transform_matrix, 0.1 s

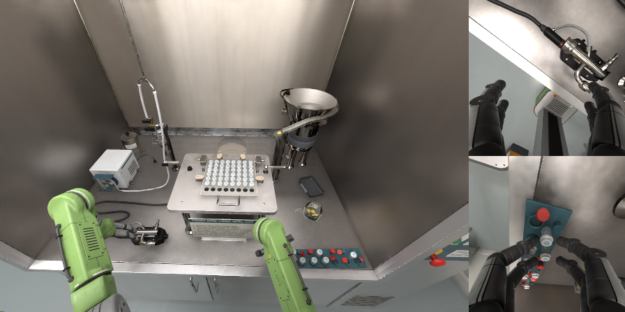R 424 -206 50, 13 -40 -91, 95 30 0, 29, tips 18 -22 147, 18 22 146, -18 22 146, -18 -22 146. L 406 434 143, 0 0 -100, 57 -82 0, 126, tips 18 74 147, 18 -74 147, -18 -74 147, -18 74 147. Base. Head 0 41. Camera 117 1 823, 75 0 -66, 0 -100 0
right matrix: -0.270 0.954 0.131 0.424 0.864 0.300 -0.404 -0.206 -0.424 0.004 -0.905 0.050; gripper: 0.029; thumb: 0.018 -0.022 0.147; index: 0.018 0.022 0.146; middle: -0.018 0.022 0.146; ring: -0.018 -0.022 0.146
left matrix: 0.820 0.572 0.001 0.406 0.572 -0.820 0.000 0.434 0.001 0.001 -1.000 0.143; gripper: 0.126; thumb: 0.018 0.074 0.147; index: 0.018 -0.074 0.147; middle: -0.018 -0.074 0.147; ring: -0.018 0.074 0.147
base: 0.000 0.000 0.000
head: 0.000 0.714

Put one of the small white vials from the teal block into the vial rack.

right matrix: -0.271 0.954 0.129 0.424 0.864 0.300 -0.405 -0.206 -0.425 0.002 -0.905 0.050; gripper: 0.028; thumb: 0.018 -0.021 0.147; index: 0.018 0.021 0.146; middle: -0.018 0.021 0.146; ring: -0.018 -0.021 0.146
